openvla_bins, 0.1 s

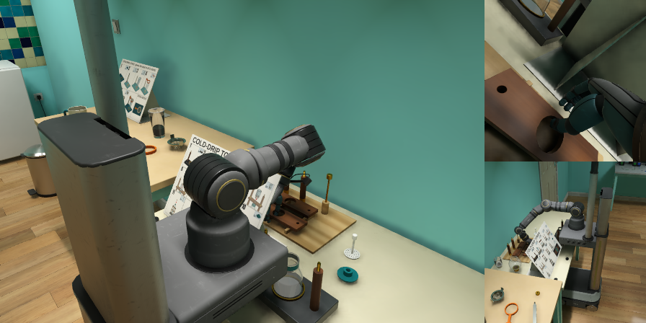R 98 184 1154, 1 90 44, -73 31 -60, 26, tips 13 20 105, 18 58 106, 3 58 106. Base. Camera 708, -1 -90 -44

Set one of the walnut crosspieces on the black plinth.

129 125 127 128 128 128 82 128 128 128 128 128 128 128 128 128 128 128 128
